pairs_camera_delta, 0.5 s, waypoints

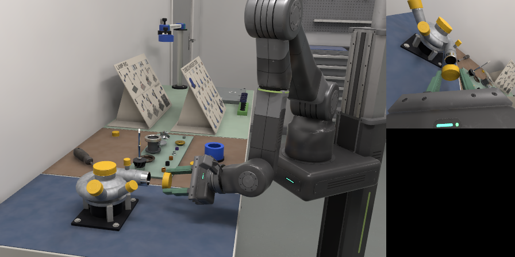R -58 135 988, -88 10 47, 14 -88 45, 43. Camera 507, 2 -95 -30

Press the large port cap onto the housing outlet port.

position x=-3 y=-1 z=+2 rotation rx=+0.0 ry=+0.1 rz=+0.0 grip=-10
